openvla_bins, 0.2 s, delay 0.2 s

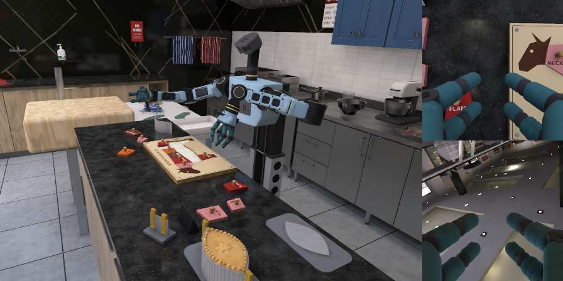R -392 -233 1533, -20 14 -97, 95 -21 -23, 28, tips 19 -22 131, 19 22 131, -19 22 131, -19 -22 131. L 29 7 1235, -40 91 11, -48 -31 82, 24, tips 19 20 131, 19 -20 131, -19 -20 131, -19 20 131. Base. Camera 612, 3 -94 -34

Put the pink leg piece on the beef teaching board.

145 165 145 198 76 166 63 128 128 128 128 128 128 128 128 128 128 128 128 128 128 128 128 128 128 56 128 128 128 128 128 128 128 128 128 128 128 128 128 128 128
